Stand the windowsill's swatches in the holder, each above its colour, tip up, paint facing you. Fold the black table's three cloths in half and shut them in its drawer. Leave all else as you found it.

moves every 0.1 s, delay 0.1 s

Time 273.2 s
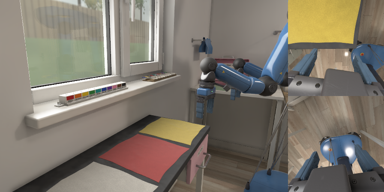C513 R653579585500600500567500575094e729544578 L569574478500600500567500575094e644540490

hold
R504500503 L501498506501499502500
R510501508 L503495516503498504500
R518503514 L506491528506496507500
R525503520 L508488539508495510500
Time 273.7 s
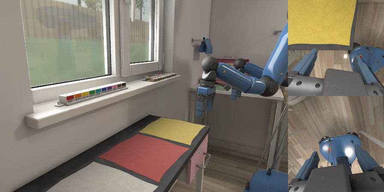C513 R657580588500600500567500575094e732545578 L570572485494600505564501577094e648542492

R528504523 L509486545508494512500
R529504524 L509485546509494513500
R529504524 L508485545510494512500
R528504523 L508485545510494512500
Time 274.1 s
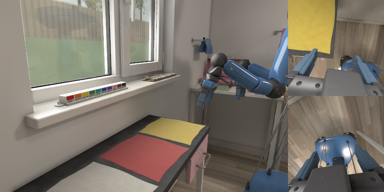C513 R669581599500600500566501575094e743546578 L574565505474595516556502583094e661545496

R526504522 L508486545508494511500
R526503520 L509486544507495509500
R524503517 L510485544505496507500
R520502515 L511486543
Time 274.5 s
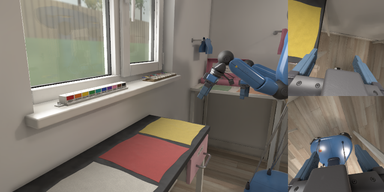C513 R681583608500600500566501575094e751547575 L578559525459588522549501587094e670546497

R519502513 L511487543501499501500
R519502512 L511487543501499500500
R518501512 L511486544501499500500
R519501512 L511486544501499500500
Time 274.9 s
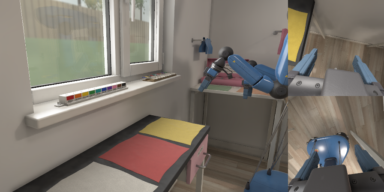C513 R689584613500600500566500575094e755546573 L583553545458588522547500588094e667546501

R519501513 L511486543501499500500
R519501513 L512486543501498501500
R519501512 L512487543
R519501512 L511487543500499500500
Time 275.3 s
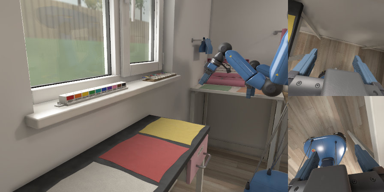C513 R698584619500600500566500575094e757546569 L588547564456587522545500589094e661544509

R519501512 L511486543500499500500
R518502512 L511486543501499500500
R518502512 L512486543501499500500
R519501512 L512486543501499501500
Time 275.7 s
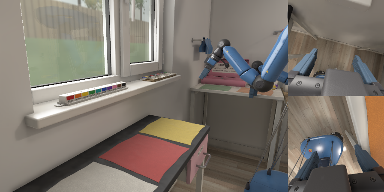C513 R705585624499600499566501575091e757546566 L593541583455587521543500590094e657540522

R519501513 L510489536500499501500
R520502514 L508492526500499500500
R519503514 L508494517
R518503514
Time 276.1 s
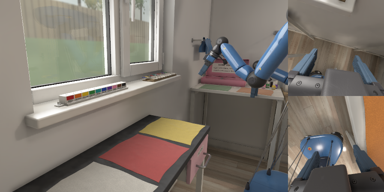C513 R706585624497600497562504578087e756546565 L594538593455587521541499591094e655537530

L506497505
R505501504500500501500 L505498504 B500500500
R505502504500501500500
R506503507501503499495
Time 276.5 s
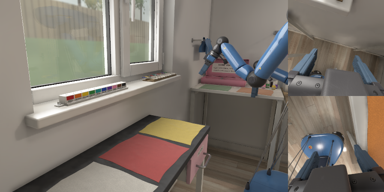C513 R706584623494600495559507580090e757546565 L595537594455587521541500591094e655537530

hold
R506503507
R506503506
R505502505 L503499503
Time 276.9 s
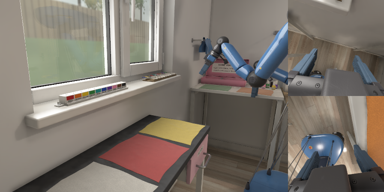C513 R706584624495600496560506580085e757546565 L595537594455587521541500591094e655537530

R503501502
R502501502
R501501501
hold
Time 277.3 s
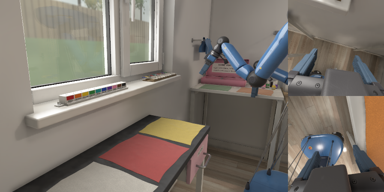C513 R706584624495600497561505579086e757546565 L595537594455587521541500591094e655537530

R500500500
R500498500 L501497501
R501491500e500491500 L500491500e500491500
R500482500e500482500 L500483500e500482500
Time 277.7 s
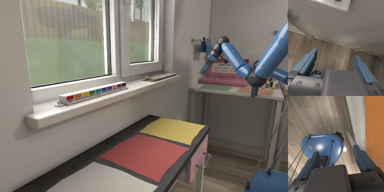C513 R706583624496600496561505579087e757544565 L596535595455587521541500591094e655535530

R500476500e500478501 L500477499e500478501
R500475499e499479501 L501475499e499478502
R500476500e499480501 L500476500e499478502
R500479500e500480500 L500479500e500479501
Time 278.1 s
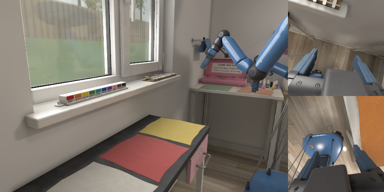C513 R706572624496600497562505579087e757535566 L596524594455587521541500591094e654525531

R500481500e500480500 L500481500e500480500
R500483500e500480500 L500483500e501481499
R500488500e501481499 L500488500e502483497
hold
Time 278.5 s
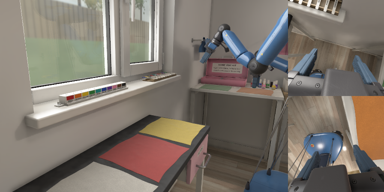C513 R706565624496600497562505579087e757526565 L595517595455587521541500591094e655517530

hold
hold
L500498500
R500499500
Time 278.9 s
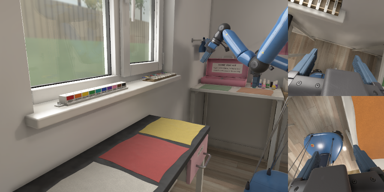C513 R706565624496600497562505579087e757526565 L595517594455587521541500591094e655517530

B500501500
B502507499
B504518497
B506529495
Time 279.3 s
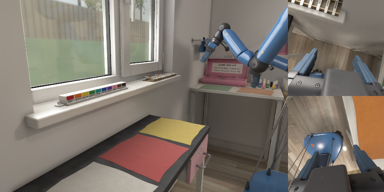C513 R704565622496600497562505578087e754526563 L594517594454587521542500591094e652517528

B508539494
B510547492
B512554491
B513559490
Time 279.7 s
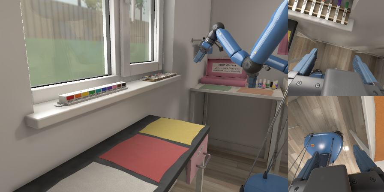C513 R689565610496600497564505577087e738526550 L578517584455587522544500590094e636517518

B514562490
B514563489
B514562489
B513559490
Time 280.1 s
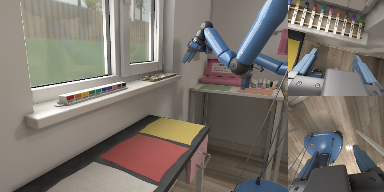C513 R669565595496600497566505575087e716526533 L557517572456587523547500588094e612517504

B512555491
B510550492
B509541493
B507532494
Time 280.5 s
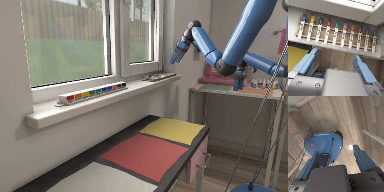C513 R652564582496600497568505573087e698526520 L539517562457587525549500587094e593517494

B505522496
B502512498
hold
hold
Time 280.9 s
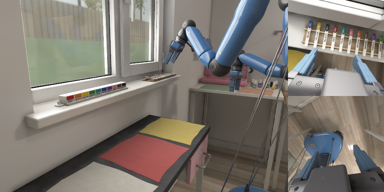C513 R647564579496600497569505573087e693526516 L534517560457587525550500587094e588517491

hold
hold
hold
hold
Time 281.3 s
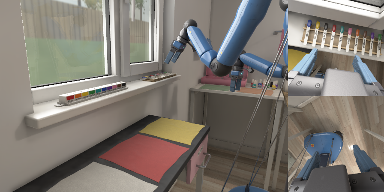C513 R648565580496600497569505573087e693526516 L535517561457587525550500587094e588517491

L494503496499500499493 B500500500
L490505492498500497478
L484507487498500495500
L478510483497500494463
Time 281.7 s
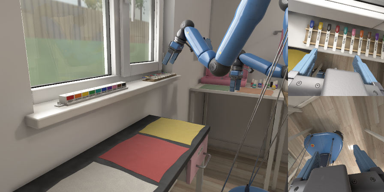C513 R648565580496600497569505573087e693526516 L531519557461589523550500587087e585517490

L475512481496500494500
L474512481496500493470
L475512482496500493500
L476511482496500494484
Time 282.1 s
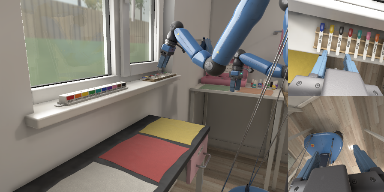C513 R648564579496600497569505573087e693526516 L519525549470594517550500587043e579515488

L476511482497500494500
L477511482497500494494
L483508486497500496500
L489504492498500498500
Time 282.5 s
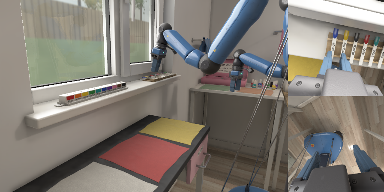C513 R648565580496600497569505573087e693526516 L510529542478597513550500587023e572513487

L495502496
hold
L501499501500500500500
L501499501
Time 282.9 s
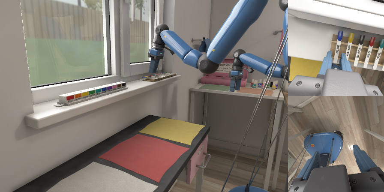C513 R648565580496600497569505573087e693526516 L508530541479597512550500587023e571513487

hold
hold
L499502501500500499500
L498505502499500498500
L497508503498500498500
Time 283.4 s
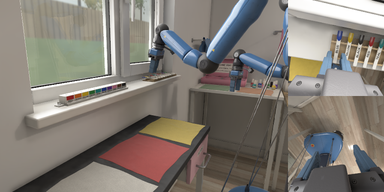C513 R648565580496600497569505573087e693526516 L508531541480597512550499587023e571513487

L496510504498500497500
L496511503498500497500
L497512502499500498500
L498512502
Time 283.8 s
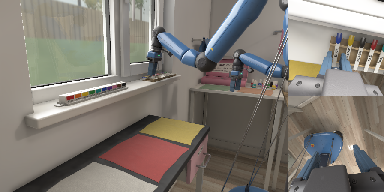C513 R648565580496600497569505573087e693526516 L507535543484598509550500587023e569511488

L499512501500500499500
L500509500
L500505500
L500502500
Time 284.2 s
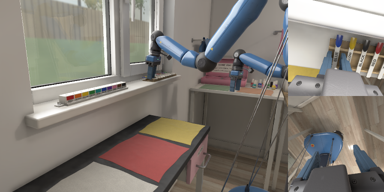C513 R648565580496600497569505573087e693526516 L506540543485599509550500587023e570512488

L500501500
hold
hold
hold
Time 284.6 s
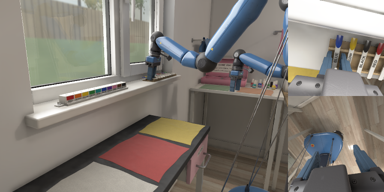C513 R648565580496600497569505573087e693526516 L506540543485599509550499587023e570512488

L500499500500500500497
L500499500500500500497
hold
L500500500500500500497
hold
L500500500500500501497
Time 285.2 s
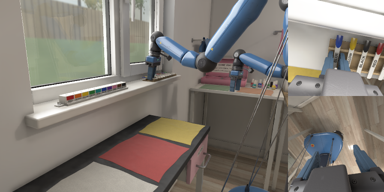C513 R648565580496600497569505573087e693526516 L506540543486599509550500587017e570512488

hold
L501500499500500500497
hold
L500500500500500500497
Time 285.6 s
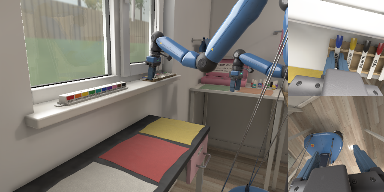C513 R648565580496600497569505573087e693526516 L506540543485598509550500587012e570512488

hold
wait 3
L501489498
L502479494501500502500
L499475481503500506500
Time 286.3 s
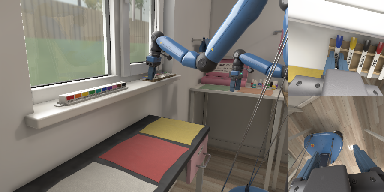C513 R648565580496600497569505573087e693526516 L506537543484598509550500587011e570512488

L497475467506500510500
L494477459507500512500
L491480456507500513500
L485486457506499510500
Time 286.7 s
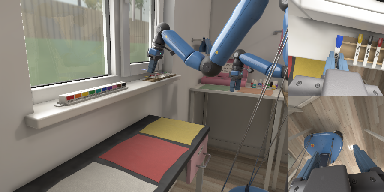C513 R648565580496600497569505573087e693526516 L505527528469593518550500587011e576518476

L480493458504499507500
L476496459503500507500
L475497458503500507500
L475497458504500506500
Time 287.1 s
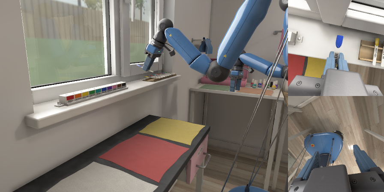C513 R648565580496600497569505573087e693526516 L495523509458588524550500587011e577521467

L476497458504500506500
L476497457503500507500
L475496458503500507500
L475496458503500507500
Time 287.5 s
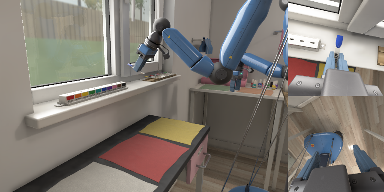C513 R648564579496600497569505573087e693526516 L485522490450581529550500587011e577522459

L475496458504499507500
L475497458504499506500
L476496458503500506500
L476496458503500507500
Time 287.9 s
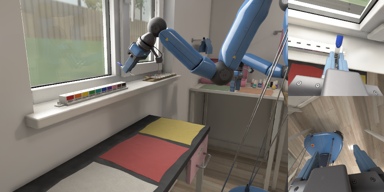C513 R648565580496600497569505573087e693526516 L473520471442574534550500587011e574521453

L477496460503500507500
L483497470503500505500
L489499481
L495499491500499501500
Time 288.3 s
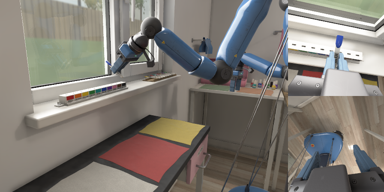C513 R648564579496600497569505573087e693526516 L465519456436568537550500586011e570519447

hold
hold
L500500501
hold
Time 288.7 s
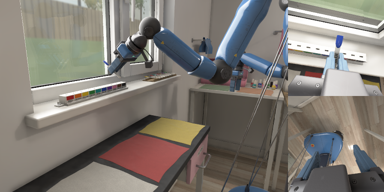C513 R648565580496600497569505573087e693526516 L464519455436567536550500587011e570519447

L500500500
L500500500501500501500
L498500500502500503500
L496499500504500506500
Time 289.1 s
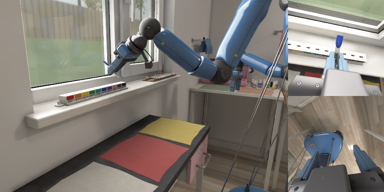C513 R648565580496600497569505573087e693526516 L463519455434565538550500587011e571519447

L493499500506500511500
L491498499508500514500
L491498499509500515500
L491497499509500515500
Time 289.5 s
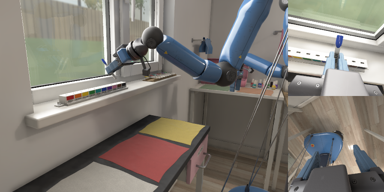C513 R648565580496600497569505573087e693526516 L460518455424547544550500587011e576521447

L491498499509500515500
L491498499509500515500
L493498499508500515500
L493498498508500516500
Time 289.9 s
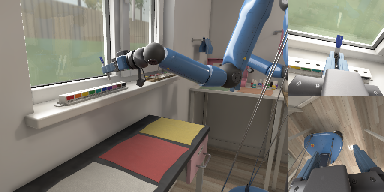C513 R648565580496600497569505573087e693526516 L456518454416522549550500587011e580523447

L493499498509500516500
L493501499509500515500
L493505499509500515500
L494509499508500514500
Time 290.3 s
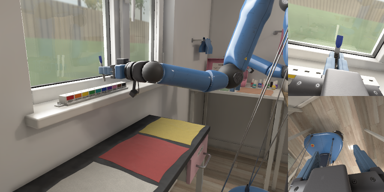C513 R648565580496600497569505573087e693526516 L453519454414495550550500586011e580522447

L496508498506500511500
L498504499504500507500
L499501499
L500500500501500501500
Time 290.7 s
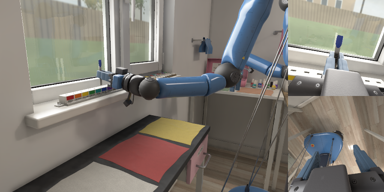C513 R648565579496600497569505573087e693526516 L451521453415483549550500587011e578522446

hold
hold
hold
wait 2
L500501499
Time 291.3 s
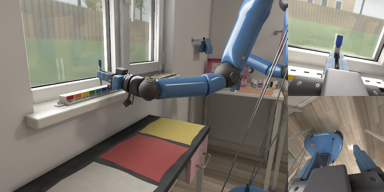C513 R648565580496600497569505573087e693526516 L451521453415482549550500587011e578522446

L500502499
L500502500
L500502500
L500503500
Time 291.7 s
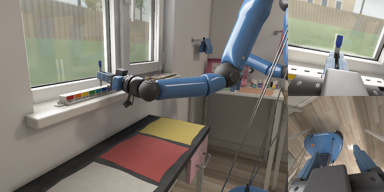C513 R648565580496600497569505573087e693526516 L451522453415482549550500587011e577522446

L500503500
L500502500
L500502500
L500504500
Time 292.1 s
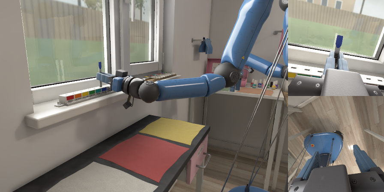C513 R648564580496600497569505573087e693526516 L451523453415482549550500587011e577521446

L500505500
L500504500
L500504500
L500505500
